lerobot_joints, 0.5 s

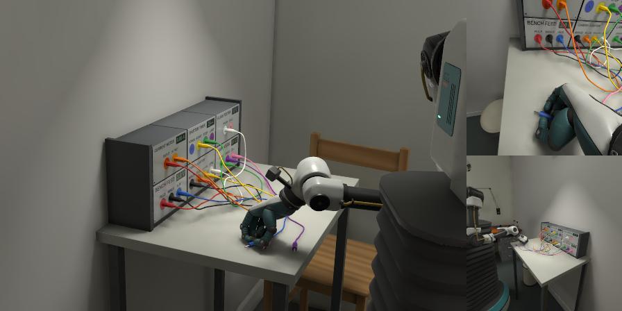R joints -18 13 116 -3 -61 71, 380 -298 3, 29 37 -88, 62 -78 -12, 6, tips 18 32 106, 18 62 108, 7 43 74, -10 41 66, -21 39 60. Torso joints 439. Base. Camera 393 963 621, 3 -95 -30, -100 -4 2
{"j1.pos": -17.7, "j2.pos": 13.4, "j3.pos": 115.7, "j4.pos": -2.8, "j5.pos": -61.4, "j6.pos": 71.2, "grip.pos": 6, "thumb_x.pos": 17.5, "thumb_y.pos": 32.2, "thumb_z.pos": 106.0, "index_x.pos": 17.8, "index_y.pos": 62.1, "index_z.pos": 107.9, "middle_x.pos": 6.6, "middle_y.pos": 43.3, "middle_z.pos": 73.8, "ring_x.pos": -10.0, "ring_y.pos": 40.5, "ring_z.pos": 66.2, "little_x.pos": -21.5, "little_y.pos": 39.1, "little_z.pos": 59.6, "t1.pos": 439.0, "forward.pos": 0.0, "left.pos": 0.0, "turn_left.pos": 0.0}

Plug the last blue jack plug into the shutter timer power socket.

{"j1.pos": -17.6, "j2.pos": 13.2, "j3.pos": 115.0, "j4.pos": -2.8, "j5.pos": -60.8, "j6.pos": 71.0, "grip.pos": 1, "thumb_x.pos": 17.5, "thumb_y.pos": 36.2, "thumb_z.pos": 106.0, "index_x.pos": 18.8, "index_y.pos": 57.1, "index_z.pos": 107.9, "middle_x.pos": 6.5, "middle_y.pos": 42.9, "middle_z.pos": 73.4, "ring_x.pos": -10.1, "ring_y.pos": 40.6, "ring_z.pos": 66.4, "little_x.pos": -20.6, "little_y.pos": 38.8, "little_z.pos": 59.7, "t1.pos": 439.0, "forward.pos": 0.2, "left.pos": -0.1, "turn_left.pos": 0.0}
